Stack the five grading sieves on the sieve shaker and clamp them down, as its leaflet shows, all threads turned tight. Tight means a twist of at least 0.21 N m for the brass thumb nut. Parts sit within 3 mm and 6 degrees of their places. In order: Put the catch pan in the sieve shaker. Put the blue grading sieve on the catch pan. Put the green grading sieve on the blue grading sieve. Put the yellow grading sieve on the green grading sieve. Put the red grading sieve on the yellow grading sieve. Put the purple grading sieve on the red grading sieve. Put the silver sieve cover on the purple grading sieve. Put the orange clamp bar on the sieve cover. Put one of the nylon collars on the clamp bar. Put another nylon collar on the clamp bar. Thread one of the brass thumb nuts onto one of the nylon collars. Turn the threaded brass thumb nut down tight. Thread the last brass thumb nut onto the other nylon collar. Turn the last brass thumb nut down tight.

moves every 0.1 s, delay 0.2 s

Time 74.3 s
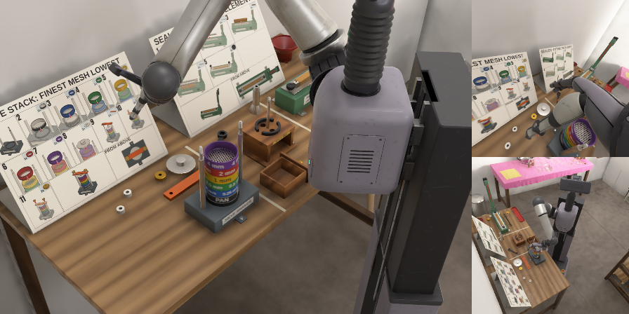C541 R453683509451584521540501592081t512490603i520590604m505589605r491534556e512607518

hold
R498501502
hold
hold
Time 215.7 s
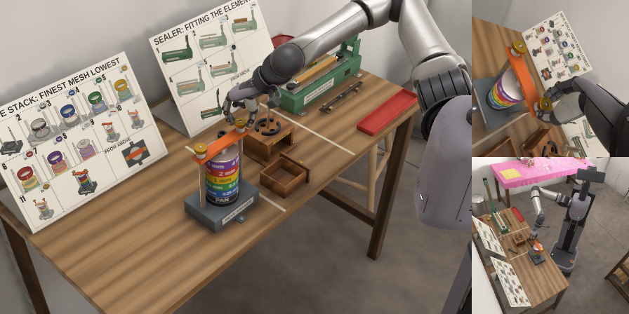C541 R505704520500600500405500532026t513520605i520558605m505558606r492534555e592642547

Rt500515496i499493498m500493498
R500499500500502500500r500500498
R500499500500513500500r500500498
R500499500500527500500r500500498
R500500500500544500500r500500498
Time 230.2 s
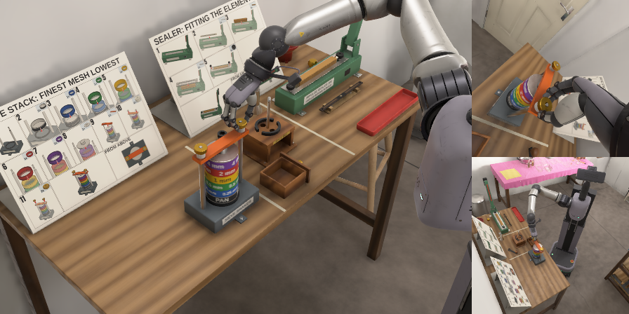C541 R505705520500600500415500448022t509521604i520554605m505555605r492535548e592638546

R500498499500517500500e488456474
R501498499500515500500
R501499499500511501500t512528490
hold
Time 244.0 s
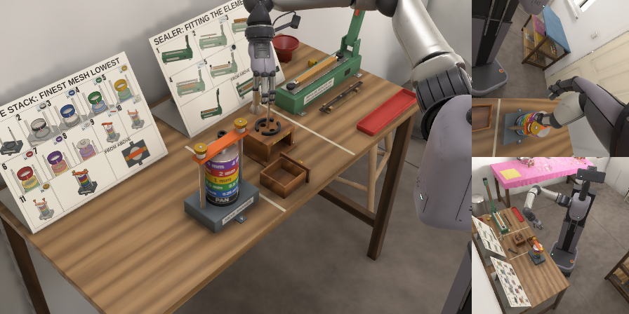C541 R519683519500600500508500400038t512514604i520565605m505565605r492534556e588638545

hold
hold
hold
hold
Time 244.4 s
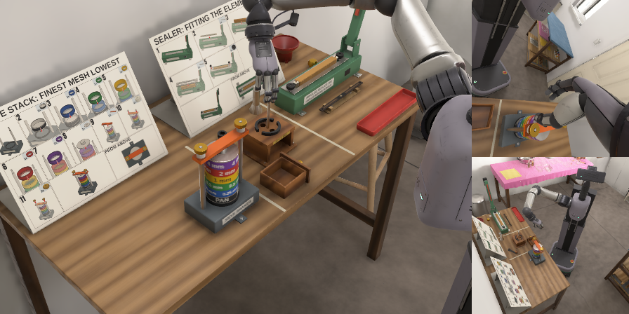C541 R519682519500600500512500401038t512514604i520565605m505565605r492534556e587638545

hold
hold
hold
hold
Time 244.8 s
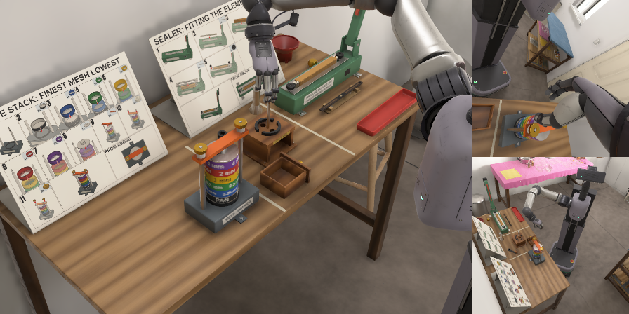C541 R519683519500600500512500401038t512514604i520565605m505565605r492534556e587638545

hold
hold
hold
hold
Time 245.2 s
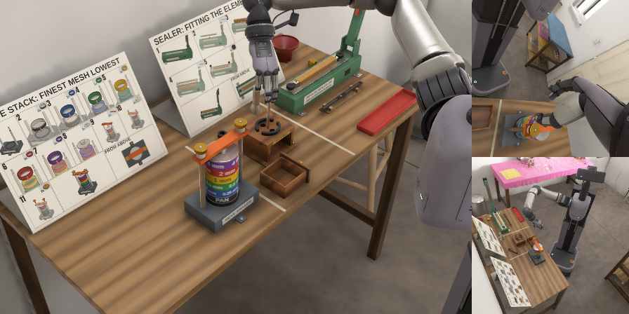C541 R519683519500600500512500401038t512514604i520565605m505565605r492534556e587638545

done
